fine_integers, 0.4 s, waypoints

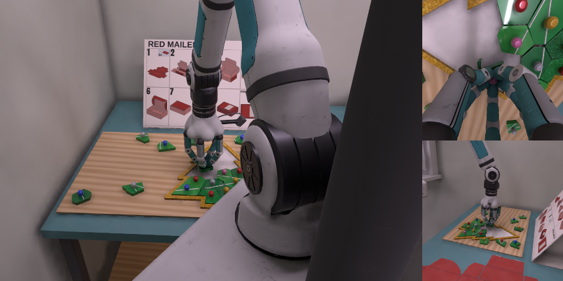R 422 -269 829, 0 0 -100, 17 99 0, 10, tips 0 -12 147, 12 -4 146, 8 11 147, -8 11 147, -12 -4 147. Base. Camera -73 354 1412, 51 -67 -55, -80 -60 0
42220,-26863,82922,-2665,-31299,8,985,0,-1189,14690,1241,-354,14649,788,1104,14671,-759,1095,14702,-1200,-369,14718,0,0,0

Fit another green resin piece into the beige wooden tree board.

40437,-29474,86922,-2672,-31311,4,0,0,-701,14427,713,-199,14365,428,629,14361,-375,524,14371,-640,-191,14405,-1,-14,0
